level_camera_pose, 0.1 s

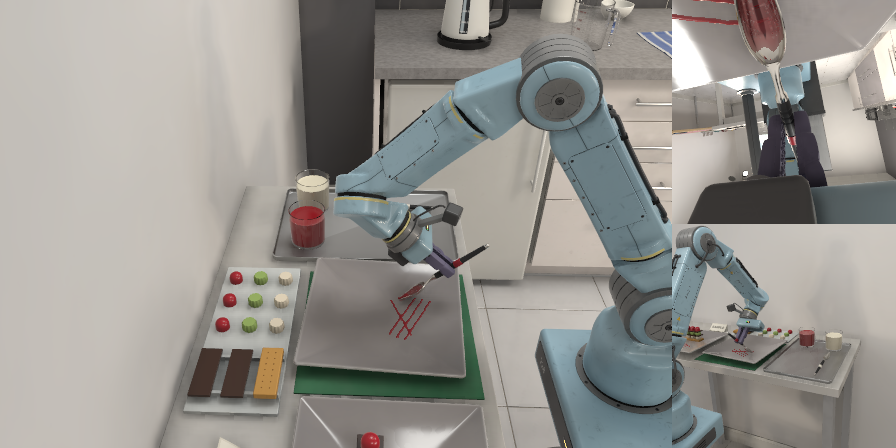R 171 638 767, 73 68 -8, 12 0 99, 9. Camera 728, -1 58 82, 100 2 0
R543659442573568492512500599009

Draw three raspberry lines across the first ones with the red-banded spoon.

R543660440573568491512500599000
